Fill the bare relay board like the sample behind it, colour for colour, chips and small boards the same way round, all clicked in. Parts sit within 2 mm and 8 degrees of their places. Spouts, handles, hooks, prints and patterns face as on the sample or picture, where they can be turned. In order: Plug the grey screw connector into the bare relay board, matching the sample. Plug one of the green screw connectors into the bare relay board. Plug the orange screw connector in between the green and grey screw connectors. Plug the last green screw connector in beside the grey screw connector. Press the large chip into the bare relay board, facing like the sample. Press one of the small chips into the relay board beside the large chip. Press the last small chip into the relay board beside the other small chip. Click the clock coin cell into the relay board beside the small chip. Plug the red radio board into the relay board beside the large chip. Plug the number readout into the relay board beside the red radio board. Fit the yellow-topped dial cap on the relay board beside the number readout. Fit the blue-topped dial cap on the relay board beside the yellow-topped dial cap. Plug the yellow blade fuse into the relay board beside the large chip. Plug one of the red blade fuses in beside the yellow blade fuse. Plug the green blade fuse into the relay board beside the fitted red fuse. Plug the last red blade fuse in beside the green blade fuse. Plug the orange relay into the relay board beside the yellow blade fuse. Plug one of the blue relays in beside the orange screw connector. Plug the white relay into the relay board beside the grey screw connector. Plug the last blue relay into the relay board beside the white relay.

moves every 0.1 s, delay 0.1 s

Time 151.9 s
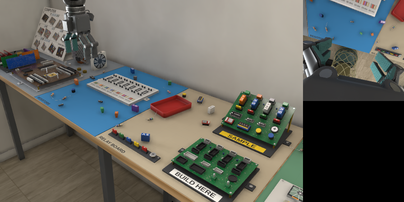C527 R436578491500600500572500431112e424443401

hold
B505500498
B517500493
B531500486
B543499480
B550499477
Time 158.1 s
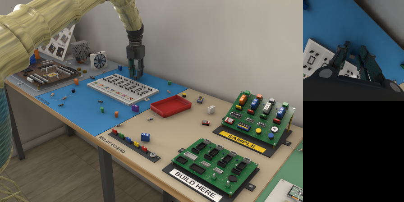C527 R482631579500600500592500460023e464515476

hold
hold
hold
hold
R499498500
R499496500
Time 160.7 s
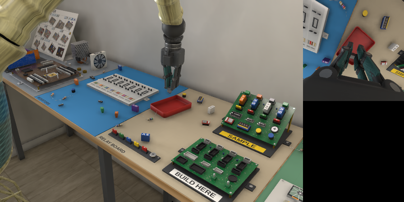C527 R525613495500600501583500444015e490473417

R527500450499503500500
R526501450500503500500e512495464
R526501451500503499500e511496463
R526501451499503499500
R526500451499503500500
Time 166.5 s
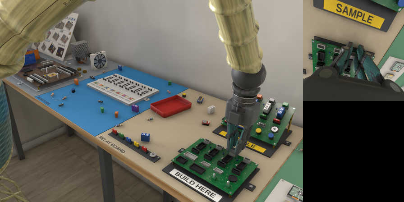C527 R564626418500600500572500431015e507478363

hold
hold
R499499500500500500500
hold
hold
hold
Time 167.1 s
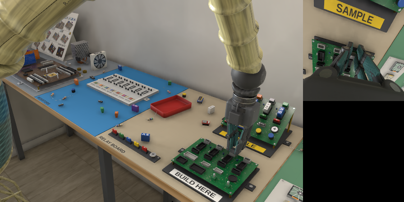C527 R564626418500600500573500431015e507478363

R499499500500500500500
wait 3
R499499500500500500514
hold
hold
R500500500
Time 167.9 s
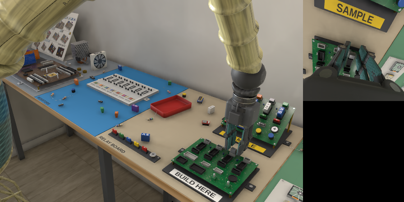C527 R564626418500600500573500432029e507478363

hold
R500497501500501500500
R499493502
R498488502500501500500
R496484503
R491481506500501500500
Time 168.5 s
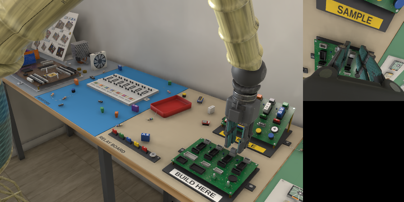C527 R564623418500600500572500430029e505475362

R484480511500502500500
R474483518500503500500
R466487523500503500500
R459492527500504500500e484482523
R455496530500505500500e483483528
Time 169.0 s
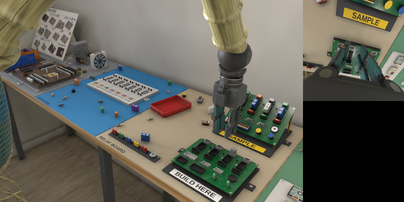C527 R549614429501600500568500426029e496465370

R453498531500505501500e482484532
R453499533500505501500e481486534
R453500532500505500500e481487535
R453502531500504500500e480489536
R453502531501505501500
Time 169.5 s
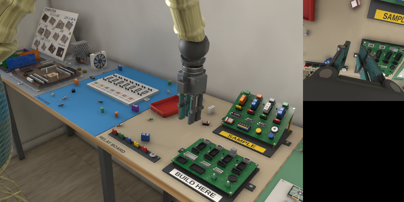C527 R526614444501600500561499421029e485457390

R453503532501505501500
R453503532500505501500
R453503532500505501500
R453503532501504500500
R453504531501504500500
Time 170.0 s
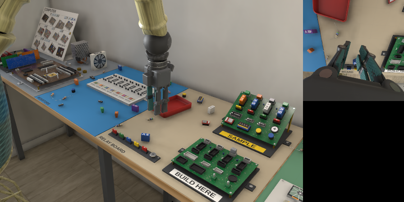C527 R498616464501600500553499415029e470453412

R453504531500505501500
R454505532500505501500e476501531
R454506532501505501500
R454506530501505501500
R455507529500505501500
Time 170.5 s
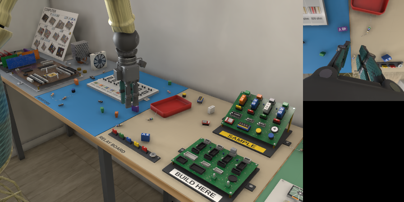C527 R472619481500600500545500410029e454453432

R459508528500504500500
R466510524501503500500
R474510518501503501500
R484509511
R492507506
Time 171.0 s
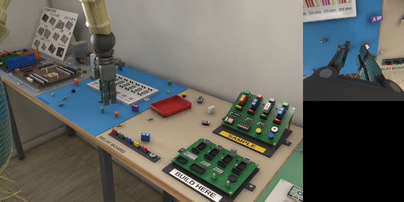C527 R456624492500600500539500408029e442457445

R497505503
R499502501
hold
hold
hold
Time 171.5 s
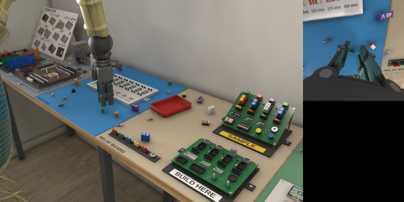C527 R455625493500600500539500408029e442458446

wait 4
R500501499
hold
hold
hold
R499501500
R498503500500501500500
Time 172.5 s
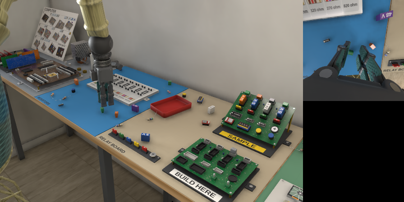C527 R455625493500600500539500408029e442458446

R498507501
R498511501
R498512500
R498511500
R499507500
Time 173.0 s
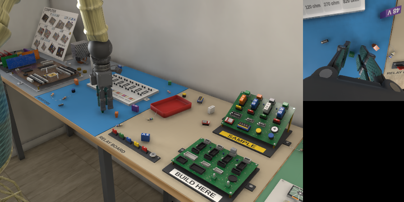C527 R454631493500600500538500408029e442462451

R500503500
R500501500
R500500500500500500479
hold
hold
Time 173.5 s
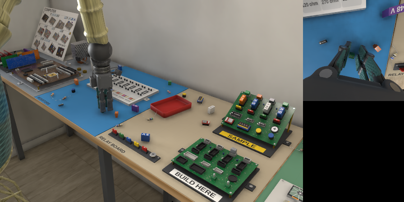C527 R454632493500600500538500408015e442462451

hold
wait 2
R500499500
R500497500
R500491500
R501485499
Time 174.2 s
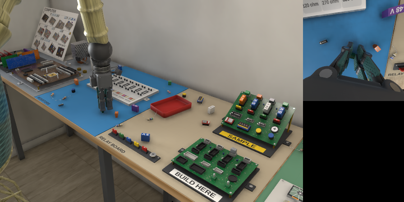C527 R454631493500600500538500408014e442461450

R506479496500499500500
R512477492
R522477487500498500500e516485471
R530481481500496500500
R539486476500495500500
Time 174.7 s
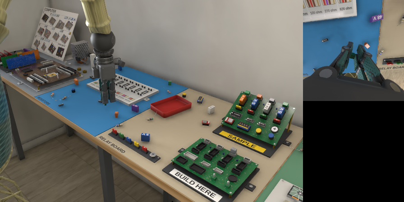C527 R461619489500600501541500409014e448453436

R544490473499494500500
R546493472499494500500
R547494471500494499500
R548495470500494499500
R547496470499494499500e530503466
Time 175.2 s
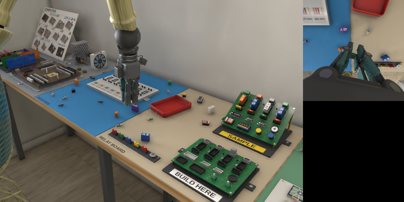C527 R485615473499600501551501414014e465452417

R548498471499494499500
R548499471500494499500
R547499470500494499500
R548498471500494499500
R548499471499494499500
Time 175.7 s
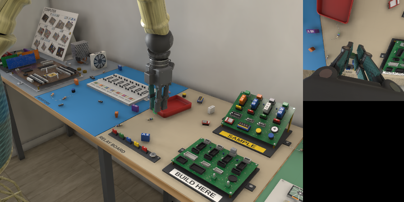C527 R514614455500600501562501421014e481456397

R548500471499495499500e525512465
R547501471500495500500e525514464
R546503472500494500500e522515468
R542506474500495499500e520516474
R535509479499495499500e518516481
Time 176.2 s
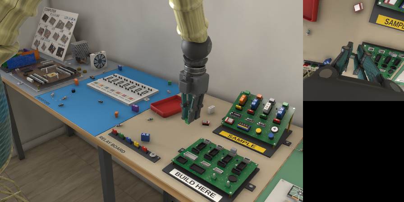C527 R539615439499600501569501428014e495464378

R526512485
R517514490500498499500
R508512495
R503509498
R501505500
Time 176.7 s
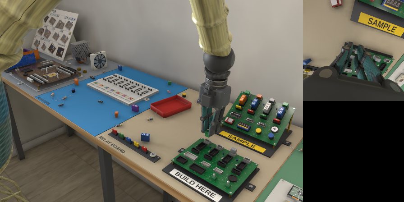C527 R548622433500600500572500431014e501470375

R500502501
R499501501
hold
hold
hold
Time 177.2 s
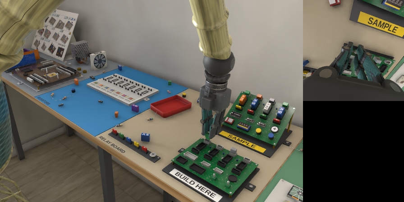C527 R548623434500600500572500431014e501471376

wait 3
R500501500
R499503500
R499504500
R500503500
R500503500
R499503500
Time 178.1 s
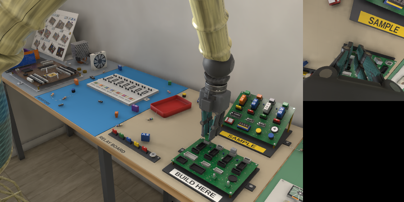C527 R548624433500600500572500431014e502472377

R499503499
hold
R501500500
R501500502
R500500502
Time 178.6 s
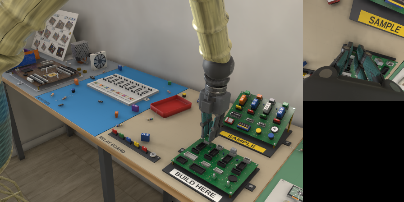C527 R548626433500600500572500431014e502472377

R498501502500499500500
R498502501500497500500
R499503500500496500500
hold
hold
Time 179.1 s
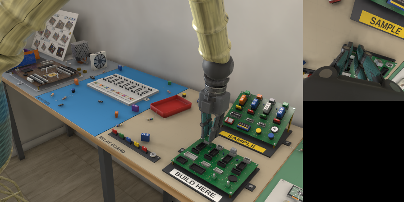C527 R547626434500600500575500434014e503473377

R500509500500502500500
R500516500500504500500
R500517500
hold
R500511500
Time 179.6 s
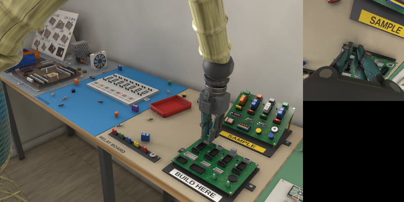C527 R548626433500600499573500432015e503473379

R500504500
R500501500
R500499500
R500498500501501499500
hold
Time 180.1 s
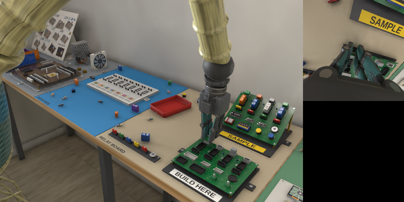C527 R548626433500600500573500431014e502472378

hold
R499499500500500500500
hold
hold
hold
R499499500500500500500
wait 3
R499499500500500500514
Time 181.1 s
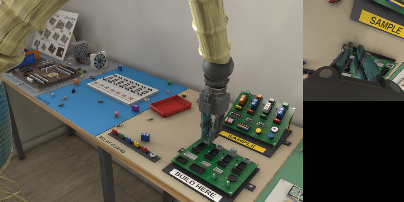C527 R548626433500600500574500432014e502472378

hold
hold
R500500500
R500500500500501500500
R500497501
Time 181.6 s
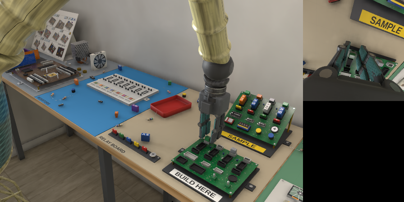C527 R548626433500600500573500432029e502472378

R500493501501501500500
R499487501
R495481502500502500500
R487479508500505500500
R478481514500507500500
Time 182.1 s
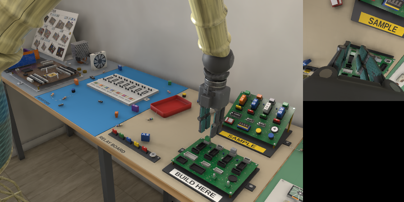C527 R545619435500600501570501429029e498467377

R467489520499510500500
R459496526500513500500
R453500529500515500500e476485539
R451502529500515500500
R451503528500515501500
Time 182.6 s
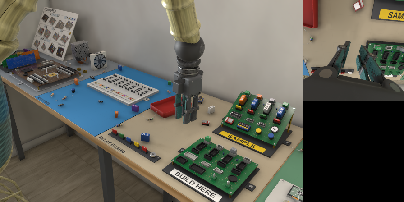C527 R520617450501600500548500412029e484458396

R452503529500515501500
R452502530500515500500
R451503530500516500500
R451503529501516501500
R452504529501515501500
